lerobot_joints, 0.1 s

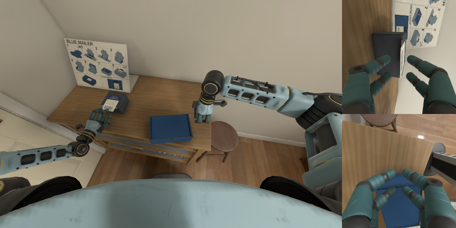R joints 74 46 -87 111 81 -88 -115, 408 -145 923, -8 0 -100, -100 -2 8, 10, tips 19 -13 131, 19 13 131, -19 13 131, -19 -13 131. L joints 50 80 -111 102 -83 -52 -21, 472 377 875, 97 -18 -17, 17 -3 99, 28, tips 19 22 131, 19 -22 132, -19 -22 131, -19 22 131. Torso joints 740. Base. Head 0 58. Camera 122 1 1426, 53 0 -85, 0 -100 0
{"right_j1.pos": 74.2, "right_j2.pos": 45.5, "right_j3.pos": -87.3, "right_j4.pos": 111.0, "right_j5.pos": 80.9, "right_j6.pos": -87.6, "right_j7.pos": -115.4, "right_grip.pos": 9, "right_thumb_x.pos": 18.6, "right_thumb_y.pos": -13.3, "right_thumb_z.pos": 130.9, "right_index_x.pos": 18.6, "right_index_y.pos": 12.9, "right_index_z.pos": 131.2, "right_middle_x.pos": -18.6, "right_middle_y.pos": 13.3, "right_middle_z.pos": 131.2, "right_ring_x.pos": -18.6, "right_ring_y.pos": -12.9, "right_ring_z.pos": 131.3, "left_j1.pos": 49.7, "left_j2.pos": 79.8, "left_j3.pos": -111.3, "left_j4.pos": 102.0, "left_j5.pos": -82.6, "left_j6.pos": -51.9, "left_j7.pos": -20.8, "left_grip.pos": 25, "left_thumb_x.pos": 18.5, "left_thumb_y.pos": 21.8, "left_thumb_z.pos": 131.2, "left_index_x.pos": 18.6, "left_index_y.pos": -22.4, "left_index_z.pos": 131.6, "left_middle_x.pos": -18.6, "left_middle_y.pos": -22.5, "left_middle_z.pos": 131.4, "left_ring_x.pos": -18.6, "left_ring_y.pos": 22.1, "left_ring_z.pos": 131.0, "t1.pos": 740.4, "forward.pos": 0.0, "left.pos": 0.0, "turn_left.pos": 0.0, "pan.pos": 0.0, "tilt.pos": 58.0}

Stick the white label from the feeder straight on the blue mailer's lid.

{"right_j1.pos": 74.2, "right_j2.pos": 45.6, "right_j3.pos": -87.3, "right_j4.pos": 111.1, "right_j5.pos": 80.9, "right_j6.pos": -87.6, "right_j7.pos": -115.4, "right_grip.pos": 9, "right_thumb_x.pos": 18.6, "right_thumb_y.pos": -12.5, "right_thumb_z.pos": 130.3, "right_index_x.pos": 18.6, "right_index_y.pos": 13.5, "right_index_z.pos": 130.6, "right_middle_x.pos": -18.6, "right_middle_y.pos": 13.6, "right_middle_z.pos": 130.9, "right_ring_x.pos": -18.6, "right_ring_y.pos": -13.0, "right_ring_z.pos": 130.9, "left_j1.pos": 50.5, "left_j2.pos": 77.9, "left_j3.pos": -110.0, "left_j4.pos": 100.3, "left_j5.pos": -80.9, "left_j6.pos": -49.9, "left_j7.pos": -21.5, "left_grip.pos": 25, "left_thumb_x.pos": 18.5, "left_thumb_y.pos": 21.4, "left_thumb_z.pos": 131.2, "left_index_x.pos": 18.6, "left_index_y.pos": -21.6, "left_index_z.pos": 131.5, "left_middle_x.pos": -18.6, "left_middle_y.pos": -21.8, "left_middle_z.pos": 131.3, "left_ring_x.pos": -18.6, "left_ring_y.pos": 21.7, "left_ring_z.pos": 130.9, "t1.pos": 740.4, "forward.pos": 0.0, "left.pos": 0.0, "turn_left.pos": 0.0, "pan.pos": 0.0, "tilt.pos": 58.0}
